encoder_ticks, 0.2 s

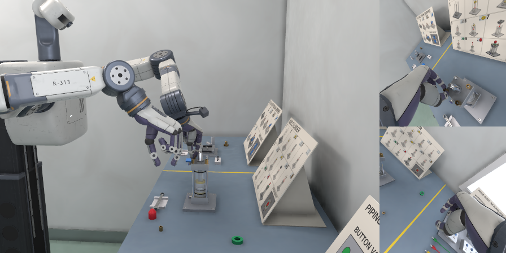R joints 129 83 -122 117 82 -61 26, 500 -370 273, 0 0 -100, 98 17 0, 12, tips 15 28 124, 16 66 126, 7 44 74, -10 40 66, -22 39 60. L joints 103 3 -113 88 84 -99 146, 536 23 174, 0 0 -100, -42 -91 0, 0, tips 16 -36 124, 16 -56 125, 7 -44 68, -10 -40 60, -21 -39 55. Torso joints 711. Base. Camera 629 -1146 517, -9 98 -20, 100 9 -1
3519,2991,662,3377,2982,1357,2348,12,15,28,124,16,66,126,7,44,74,-10,40,66,-22,39,60,3222,2085,759,3048,3006,920,3712,0,16,-36,124,16,-56,125,7,-44,68,-10,-40,60,-21,-39,55,711,0,0,2048

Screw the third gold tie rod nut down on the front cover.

3519,2991,663,3377,2981,1357,2349,12,15,28,124,15,66,126,6,43,73,-10,40,66,-21,39,60,3251,2159,745,3191,2865,1045,3512,0,16,-45,120,18,-46,121,7,-44,66,-10,-41,59,-21,-39,54,711,0,0,2048
